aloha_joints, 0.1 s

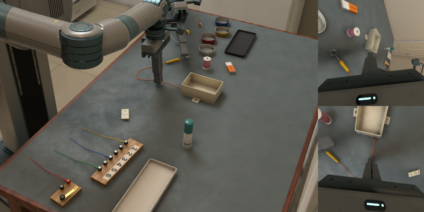R joints 92 -2 -97 99 86 -83 -92, 489 149 805, 7 1 -100, 23 -97 0, 1. L joints 90 85 -108 139 49 -24 125, 514 267 863, 62 -57 -55, 43 -34 84, 0. Torso joints 578. Camera 1187 -805 1653, -45 63 -63, 80 60 1
[1.577, 1.478, -1.893, 2.424, 0.850, -0.427, 2.179, 0.00, 1.605, -0.035, -1.685, 1.725, 1.509, -1.450, -1.610, 0.01, 0.578]

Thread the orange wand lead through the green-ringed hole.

[1.646, 1.451, -1.924, 2.411, 1.022, -0.484, 1.710, 0.00, 1.596, -0.013, -1.682, 1.683, 1.524, -1.441, -1.807, 0.02, 0.578]
